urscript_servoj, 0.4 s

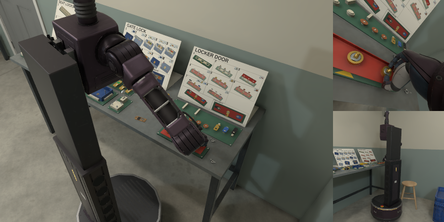R joints 6 59 -63 98 -13 -37 89, 336 -275 824, 0 0 -100, 100 -4 0, 13, tips 12 21 90, 14 57 91, 6 36 58, -9 35 51, -18 33 47. Torso joints 853. Base. Camera -312 -772 1803, 49 54 -68, 74 -67 0
servoj([0.1069, 1.0242, -1.1078, 1.7139, -0.2269, -0.6457, 1.5555])
rq_move(214)
set_thumb([0.012, 0.021, 0.090])
set_index([0.014, 0.057, 0.091])
set_middle([0.006, 0.036, 0.058])
set_ring([-0.009, 0.035, 0.051])
set_little([-0.018, 0.033, 0.047])
set_torso([0.853])
set_base([0.000, 0.000, 0.0000])

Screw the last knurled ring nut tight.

servoj([0.1061, 1.0281, -1.1098, 1.7112, -0.2382, -0.6264, 1.5485])
rq_move(255)
set_thumb([0.013, 0.023, 0.090])
set_index([0.014, 0.055, 0.090])
set_ring([-0.008, 0.034, 0.052])
set_base([0.000, 0.000, -0.0002])
